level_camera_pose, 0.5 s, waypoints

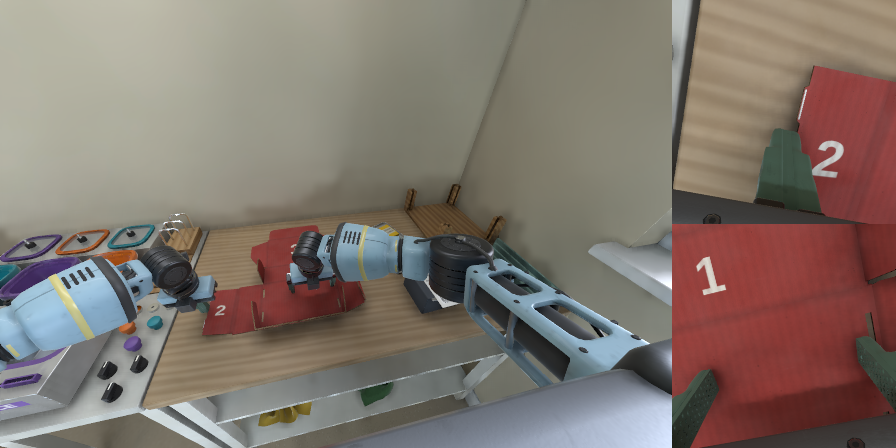R -72 573 434, -5 97 25, 98 0 21, 110. L -366 562 353, -5 99 16, 98 1 21, 0. Base. Camera 1450, 0 61 79, 100 0 0
R482643359495597525598500521110 L409641338495599516598501521000 B500500500

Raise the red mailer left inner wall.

R482648358495597524598500521110 L420631341497599516598500520000
